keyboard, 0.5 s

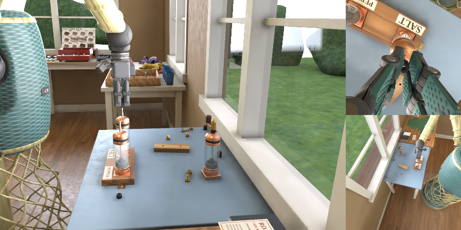R -179 287 1074, 0 100 0, -29 0 96, 11. Base. Camera 1310, 0 30 95, 100 -1 0

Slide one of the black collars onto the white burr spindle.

> f34 x10
